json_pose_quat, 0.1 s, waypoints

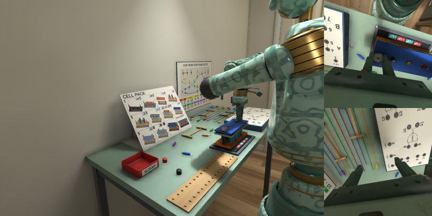R 422 -378 157, 0 0 -100, -99 12 0, 92. L 297 -120 105, 0 1 -100, 8 100 1, 24. Base. Camera 97 857 388, 57 -79 -22, -82 -58 -5
{"right": {"position": [0.422, -0.378, 0.157], "rotation": [0.001, -0.663, 0.749, -0.001], "gripper": 0.092}, "left": {"position": [0.297, -0.120, 0.105], "rotation": [0.002, -0.042, -0.999, -0.003], "gripper": 0.024}, "base": [0.000, 0.000, 0.000]}

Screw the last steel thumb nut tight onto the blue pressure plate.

{"right": {"position": [0.421, -0.378, 0.157], "rotation": [0.001, -0.663, 0.749, -0.004]}, "left": {"position": [0.295, -0.120, 0.105], "rotation": [0.001, -0.379, -0.926, 0.002], "gripper": 0.000}}
